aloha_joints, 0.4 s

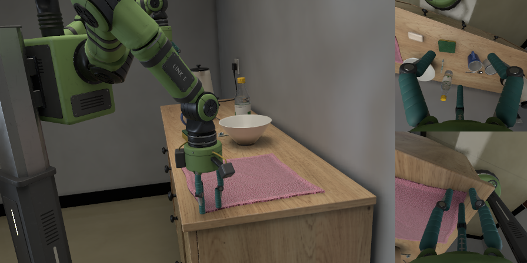R joints 53 139 -109 130 85 -38 -111, 56 -496 822, 0 0 -100, -99 -14 0, 37. L joints 114 9 -93 73 -67 98 -115, 487 -7 1090, 0 0 -100, 0 100 0, 102. Torso joints 692. Camera -516 -938 1197, 76 60 -27, 60 -80 -8
[1.991, 0.151, -1.623, 1.271, -1.176, 1.703, -2.005, 1.00, 0.919, 2.433, -1.909, 2.261, 1.489, -0.672, -1.935, 0.36, 0.692]

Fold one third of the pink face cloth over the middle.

[1.991, 0.148, -1.624, 1.267, -1.176, 1.704, -2.006, 1.00, 0.931, 2.395, -1.948, 2.241, 1.446, -0.646, -1.900, 0.36, 0.692]
